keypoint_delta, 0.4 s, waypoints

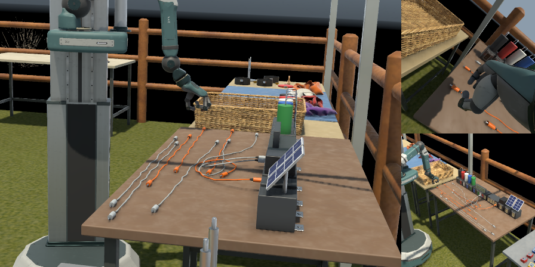R 7 419 2403, 2 99 14, 99 0 -13, 11, tips 17 28 106, 17 66 108, 7 43 74. Base. Camera 498, 1 21 98, 100 -4 0

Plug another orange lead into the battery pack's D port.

R526565488506500497497500498t500500500i500500499m500501500 B500500500
